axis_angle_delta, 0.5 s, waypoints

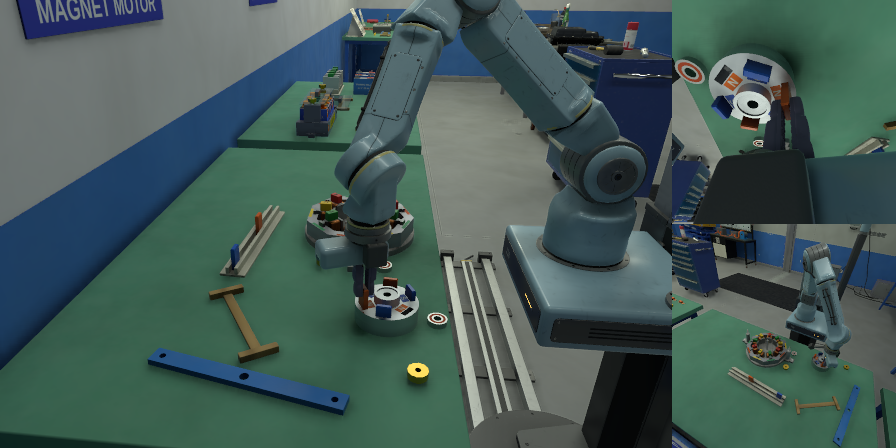R 471 238 66, 0 0 -100, 92 39 0, 6. Base. Camera 450 920 498, 9 -90 -43, -99 -10 1

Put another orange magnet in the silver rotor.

position: 0.0 0.0 -1.5; gripper: 0.0
